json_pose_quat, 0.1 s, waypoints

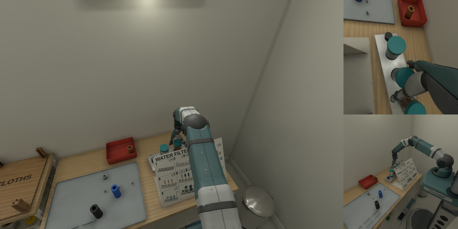R 644 -133 139, -46 -39 -80, 61 52 -60, 96, tips 12 21 128, 26 142 99, 4 145 110. Base. Camera 22 146 940, 74 -25 -62, -32 -95 0
{"arm": {"position": [0.644, -0.133, 0.139], "rotation": [0.136, -0.398, -0.860, 0.288], "gripper": 0.096, "thumb": [0.012, 0.021, 0.128], "index": [0.026, 0.142, 0.099], "middle": [0.004, 0.145, 0.110]}, "base": [0.000, 0.000, 0.000]}

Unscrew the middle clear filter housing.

{"arm": {"position": [0.637, -0.105, 0.139], "rotation": [0.253, -0.755, -0.574, 0.192], "index": [0.026, 0.144, 0.097], "middle": [0.005, 0.145, 0.110]}, "base": [0.000, 0.000, -0.001]}
